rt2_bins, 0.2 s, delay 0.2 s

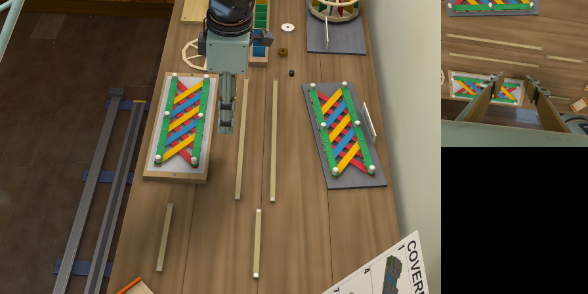R 488 578 169, -2 0 -100, 0 -100 0, 60. Camera 555 -377 1079, -6 68 -73, 100 8 0

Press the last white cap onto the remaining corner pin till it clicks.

0 130 128 130 128 128 128 168
